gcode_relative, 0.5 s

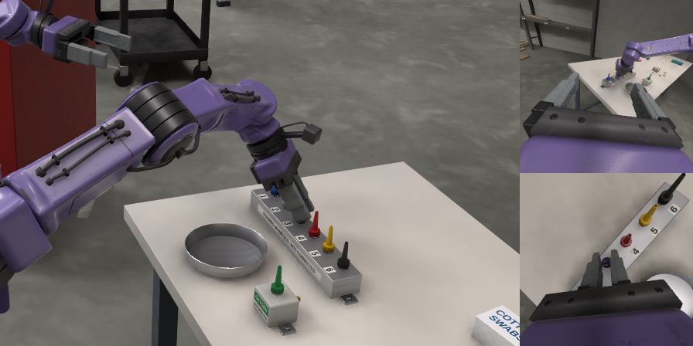R 660 -6 59, 41 -34 -84, -63 -77 0, 19. L 427 358 241, 74 -67 -11, -67 -74 0, 94. Camera -22 -1131 819, 41 78 -47, 90 -43 8

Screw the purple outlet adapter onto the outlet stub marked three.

T1 G91 G1 X0.2 Y0.0 Z0.5 A0.0 B0.0 C0.0 S29.9
T2 G91 G1 X-0.1 Y0.1 Z0.0
